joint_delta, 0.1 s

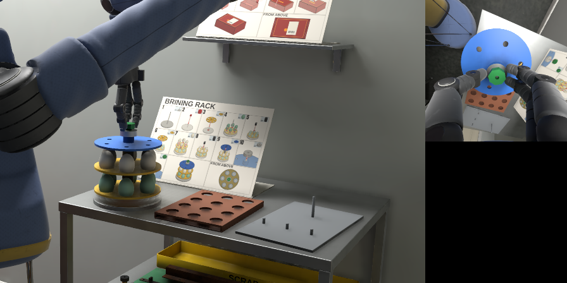R joints 120 1 -92 107 -78 27 155, 540 231 1040, 1 1 -100, 72 69 1, 38, tips 0 -31 176, 15 29 178, -15 30 179. Torso joints 563. Base. Camera -305 -1405 1358, 56 80 -20, 82 -57 4

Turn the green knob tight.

R514504483504525509269500t500500500i500500500m500500500 T501 B500500500
